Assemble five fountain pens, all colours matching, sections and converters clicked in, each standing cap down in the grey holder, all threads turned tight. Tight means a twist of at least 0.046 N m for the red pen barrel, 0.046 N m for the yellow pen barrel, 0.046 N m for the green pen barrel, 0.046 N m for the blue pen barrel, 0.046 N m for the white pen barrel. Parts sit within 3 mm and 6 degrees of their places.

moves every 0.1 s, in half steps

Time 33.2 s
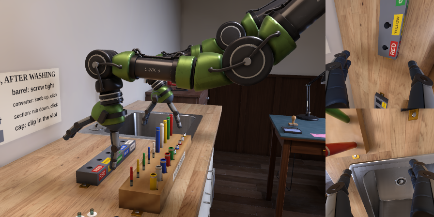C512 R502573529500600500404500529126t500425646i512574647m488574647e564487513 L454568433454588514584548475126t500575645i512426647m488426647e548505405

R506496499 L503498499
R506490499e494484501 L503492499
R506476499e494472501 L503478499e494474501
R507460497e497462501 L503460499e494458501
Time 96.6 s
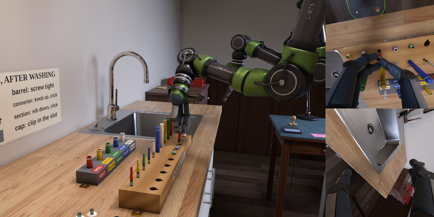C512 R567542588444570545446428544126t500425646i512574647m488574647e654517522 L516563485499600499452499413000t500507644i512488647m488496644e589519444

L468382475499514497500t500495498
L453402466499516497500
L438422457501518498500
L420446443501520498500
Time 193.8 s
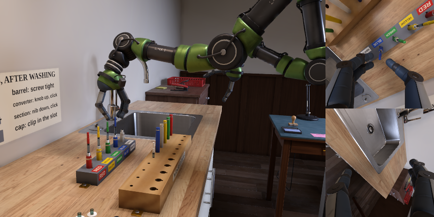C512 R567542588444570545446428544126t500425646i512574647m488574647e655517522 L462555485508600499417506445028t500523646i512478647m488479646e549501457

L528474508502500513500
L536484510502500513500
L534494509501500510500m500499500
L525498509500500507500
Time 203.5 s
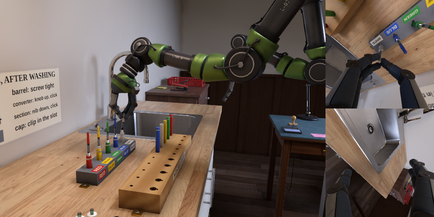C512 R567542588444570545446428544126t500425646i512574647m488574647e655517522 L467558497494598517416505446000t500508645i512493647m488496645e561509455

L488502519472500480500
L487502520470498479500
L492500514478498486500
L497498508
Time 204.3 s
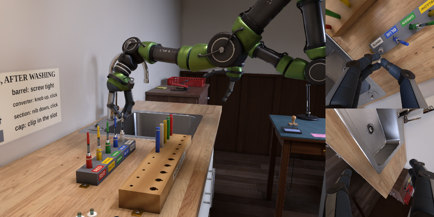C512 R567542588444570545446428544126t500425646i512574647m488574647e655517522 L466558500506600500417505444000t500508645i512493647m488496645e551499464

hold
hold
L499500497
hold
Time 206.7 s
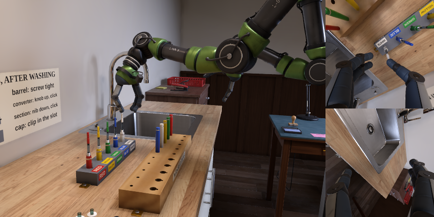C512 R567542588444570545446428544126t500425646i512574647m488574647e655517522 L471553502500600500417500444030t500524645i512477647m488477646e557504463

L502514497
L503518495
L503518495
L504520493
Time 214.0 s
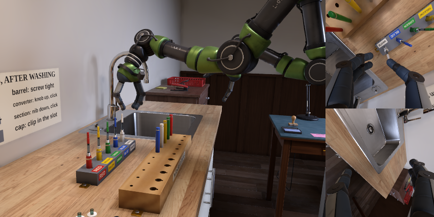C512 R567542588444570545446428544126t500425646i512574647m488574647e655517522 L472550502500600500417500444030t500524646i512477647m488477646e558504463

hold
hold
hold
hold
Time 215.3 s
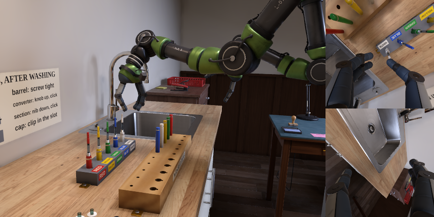C512 R570543588444570545445429544126t500425646i512574647m488574647e659517521 L475551501501600500417500444030t500524646i512477647m488477646e563505461

B472499500
hold
hold
hold
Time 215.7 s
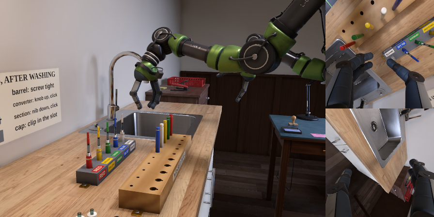C512 R582541585443569545447427544126t500425646i512574647m488574647e666517519 L487548498499600500417499444030t500524646i512477647m488477646e569504460

hold
hold
hold
hold
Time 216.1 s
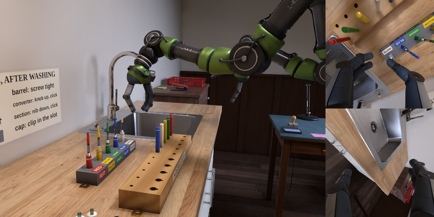C512 R576543586444570545445429544126t500425646i512574647m488574647e665517519 L482551500500600500417500444030t500524646i512477647m488477646e569505460

hold
hold
hold
hold
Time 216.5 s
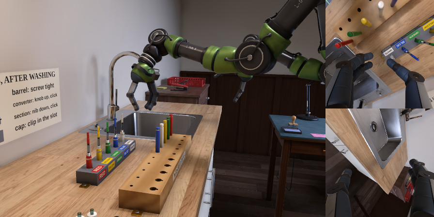C512 R579542585444570545446428544126t500425646i512574647m488574647e666517519 L484550499500600500417500444030t500524646i512477647m488477646e569504460

hold
hold
L499494497t500496500i500504500m500504500
L489492495504496498500t500491497i500508498m500506499
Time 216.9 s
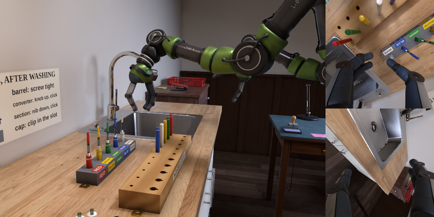C512 R578542586444570545446428544126t500425646i512574647m488574647e666517519 L483550499500600500417500444029t500524646i512478647m488477646e569504460

L463494496507490493500t500497500i500503500m500502500
L439496495512482484500t500489496i500509497m500508498
L419498494520474475500t500480491i500516494m500516494
L411498492526464469500t500502501i500498501m500500501
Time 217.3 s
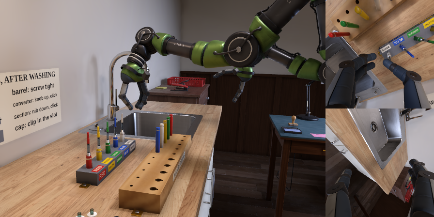C512 R578542586444570545446428544126t500425646i512574647m488574647e666517519 L476550499507600506422509438008t500512642i512487644m488486645e559497462

L429496489525456475500m500495502
L457494490519446484500
L486496492511428493500i500495501
L501496494507408497500
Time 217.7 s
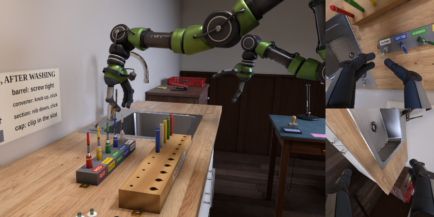C512 R578542585444570545446428544126t500425646i512574647m488574647e666517519 L466550498515597521445526421021t500519645i512481647m488482646e546484462

L508496495501390498500
L509498496500378500500
L508500498498372499500
L509500501500370500500
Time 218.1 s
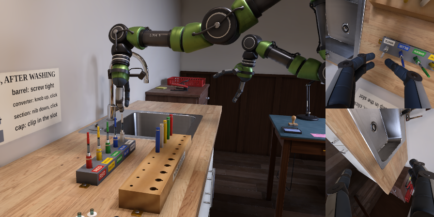C512 R578542586444570545446428544126t500425646i512574647m488574647e666517519 L467550498499596527504527404022t500520645i512481647m488481646e545483462

L509498501500370500500
L510498499500370500500
L509498501498370499500
L508498503499370497500
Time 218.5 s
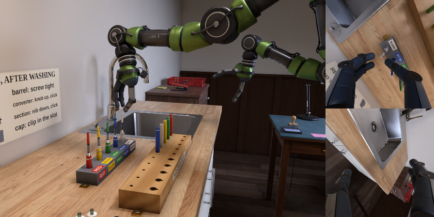C512 R578542586444570545446428544126t500425646i512574647m488574647e666517519 L467550498481596519567527431022t500520645i512481647m488481646e544482462

L507496504501370498500
L505498503501370498500
L505498503500370500500
L502498504500370500500
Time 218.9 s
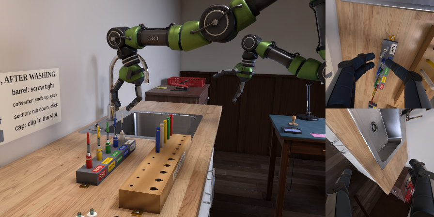C512 R578542586444570545446428544126t500425646i512574647m488574647e666517519 L467550499473596501596527494022t500520645i512481647m488481646e543481462

L502498504500374500500
L502498504501382498500
L502498504501402498500
L504496500503424499500
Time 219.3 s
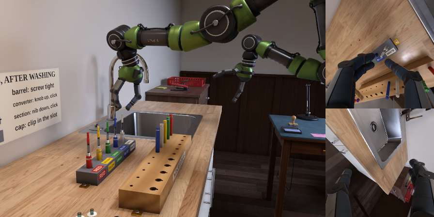C512 R578542586444570545446428544126t500425646i512574647m488574647e666517519 L467549500479596484579527555022t500520645i512481647m488481646e543481462

L514492492502446501500
L529490480502454501500
L553492464502440501500
L571496450504418500500
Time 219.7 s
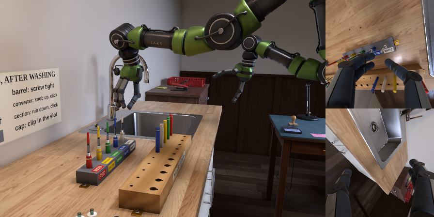C512 R578542586444570545446428544126t500425646i512574647m488574647e666517519 L471548498484597479558526577022t500520645i512481647m488481646e548489459

L584502441504394500500
L587506439507380500500
L586510441507372500500
L585514442507372500500
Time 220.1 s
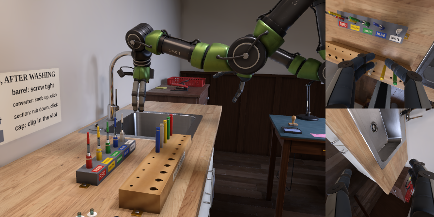C512 R578542585444570545446428544126t500425646i512574647m488574647e666517519 L485549488498597477501523597022t500520645i512481647m488481646e564505450

L584518444507376500500
L581524445506386499500
L569530453504410500500
L552536466503436499500
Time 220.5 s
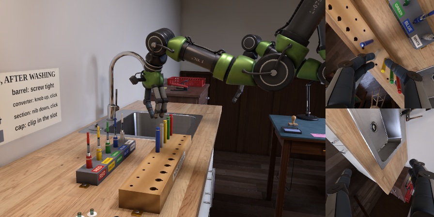C512 R578542586444570545446428544126t500425646i512574647m488574647e666517519 L498553479512598484442520579022t500520645i512481647m488481646e580514443

L530542481502464501500
L515544491500482500500
L505540496
L503528499
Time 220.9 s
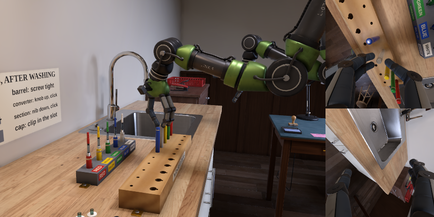C512 R578542585444570545446428544126t500425646i512574647m488574647e666517519 L502560477514598486430520568022t500520645i512481647m488481646e585516441

L503516499
hold
L503502499
hold
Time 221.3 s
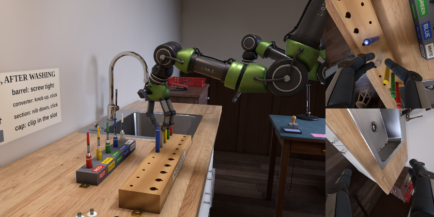C512 R578542586444570545446428544126t500425646i512574647m488574647e666517519 L502562477514598486430520568022t500520645i512481647m488481646e585516440

hold
hold
L500500500t500496500i500504500m500504500
L498502499t500495500i500505500
Lm500505500
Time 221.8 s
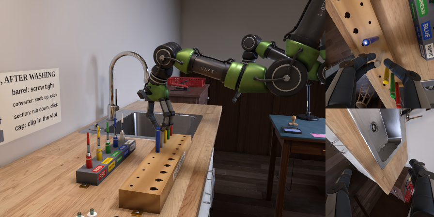C512 R578542586444570545446428544126t500425646i512574647m488574647e666517519 L501563477514598486430520568015t500516645i512484647m488484646e585516441

Lt500495500i500505500m500505500
Lt500495500i500505500m500505500
L502498501t500495500i500505500m500505500
L502492501t500495500i500505500m500505500
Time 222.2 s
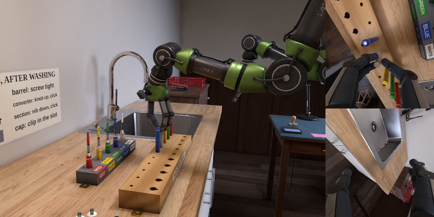C512 R578542585444570545446428544126t500425646i512574647m488574647e666517519 L501563477514598486430520568006t500512646i512489647m488489647e585516441

L502482501t500501500i500505500m500501500
L501466498t500498499i500502499m500502499
L499452502t500494497i500504498m500504498
L489442510t500492497m500505498
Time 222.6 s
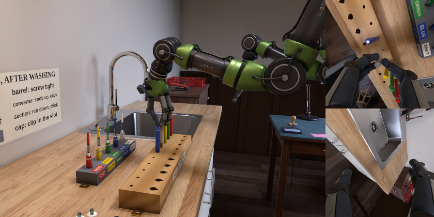C512 R578542586444570545446428544126t500425646i512574647m488574647e666517519 L501557478514598486430520568004t500511645i512491647m488490646e584516441

L475438522502496501500m500504499
L450434542502494504500
L432432557502490504500t500495498m500504498
L416432570504488505500m500505498
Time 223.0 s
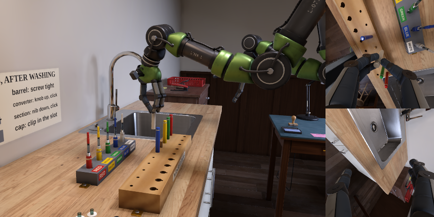C512 R578542585444570545446428544126t500425646i512574647m488574647e666517519 L493547484513598488427518566003t500510645i512490647m488490647e576512445

L409434578504486505500
L408440580504486505500
L412448577504488505500t500496499m500504499
L424460566504492505500
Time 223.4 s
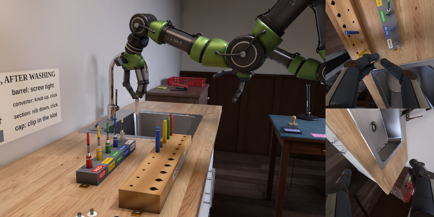C512 R578542586444570545446428544126t500425646i512574647m488574647e666517519 L477538497512599491422515561003t500510645i512490647m488490647e562502454

L438472554504494505500t500495498i500504498m500505498
L456486536
L474496524t500495498m500504498
L488500511t500496499i500503499m500503499
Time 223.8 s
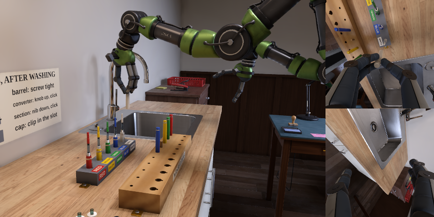C512 R578542586444570545446428544126t500425646i512574647m488574647e666517519 L470536504511599492420514559003t500510645i512491646m488490646e554494459

hold
L500498500
Lt500496498
L501500498
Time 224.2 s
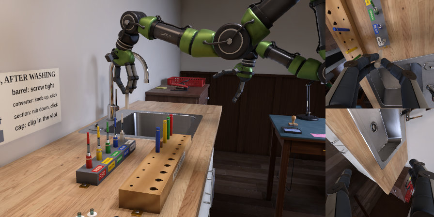C512 R578542586444570545446428544126t500425646i512574647m488574647e666517519 L469536504511599492420513559003t500510645i512490646m488490647e554494459

hold
hold
hold
L497498493
L492498486
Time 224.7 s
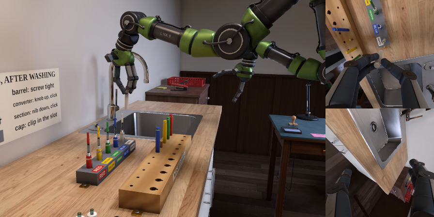C512 R578542586444570545446428544126t500425646i512574647m488574647e666517519 L469536504511599492420513559003t500510645i512490646m488490647e553493459

L483504478503498499500
L479508473
L483514475
L489516484502500501500
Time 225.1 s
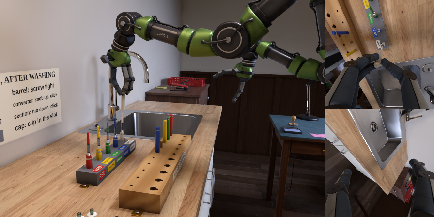C512 R578542586444570545446428544126t500425646i512574647m488574647e666517519 L466537500511599493420513559003t500510645i512490646m488490647e552493458

L498520492
L502522497
L503530499
L503536499
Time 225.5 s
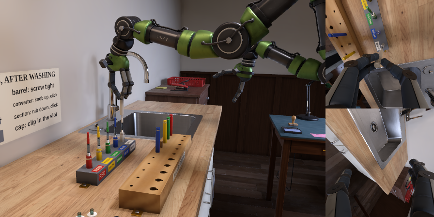C512 R578542586444570545446428544126t500425646i512574647m488574647e666517519 L465541500511599494420512559003t500510645i512490646m488490647e552493457

L503544499
L501548498
L501548498
L501544498
